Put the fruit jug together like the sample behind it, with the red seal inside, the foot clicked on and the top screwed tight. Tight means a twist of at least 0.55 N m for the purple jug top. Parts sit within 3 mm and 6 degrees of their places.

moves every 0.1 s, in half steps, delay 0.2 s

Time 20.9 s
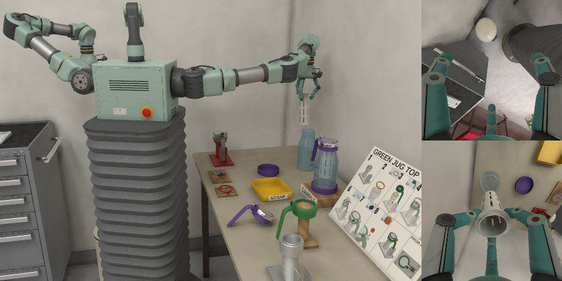C519 R610586674500600500401500510045t500471645i527517646m473516646e574546616 L359572683500600500599500484142t500582647i571459647m429459647e306504637

hold
R499496496
R503498490499500502500
R510500480501500504500
R521504465500500506500
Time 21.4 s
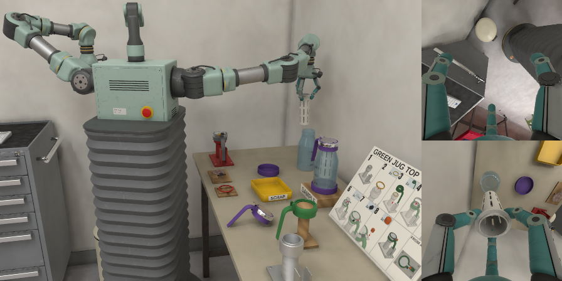C519 R610586674500600500401500510045t500472645i527517646m473516646e574546616 L359572682500600500599500484142t500582647i571459647m429459647e306504637

R529508452502500507500
R529516452502500507500
R522528463502500507500
R511548476
R503568489
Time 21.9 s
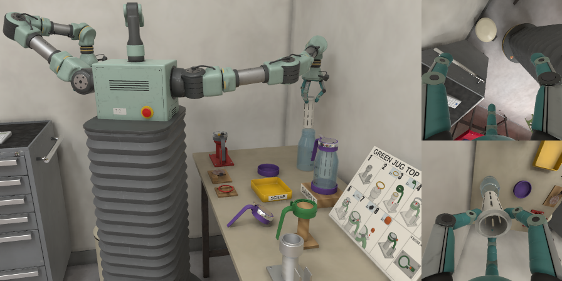C519 R614588667495600501401495510045t500472645i527517646m473516646e575546613 L359572682500600500599500484142t500582647i571459647m429459647e306504637

R499586496
R498600499
R499606498
R497602495
R497586497
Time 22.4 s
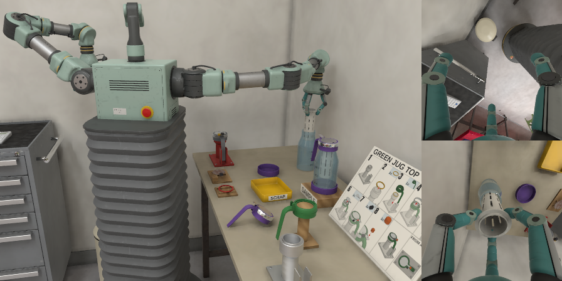C519 R616607665494600501401494510045t500472645i527517646m473516646e576554610 L359572683500600500599500484142t500582647i571459647m429459647e306504637

R497564497
R496540499
R496522499
hold
hold
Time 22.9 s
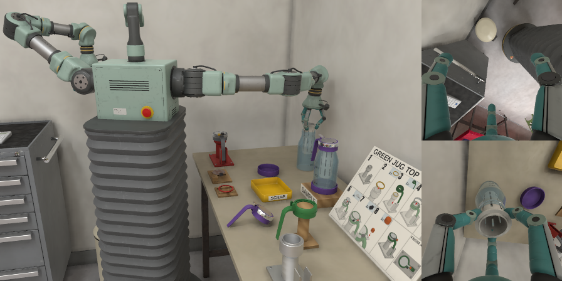C519 R616620665494600501401494510045t500472645i527517646m473516646e576559609 L359572683500600500599500484142t500582647i571459647m429459647e306504637

Rt500507498m519494493
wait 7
Le495512509
Le489524516
Rt500506499i485494495m516494494 Lt500497500i498501500m502501500e486532519
Rt500502499i493498498m507498498 L490506497t500489500i490506500m510506500
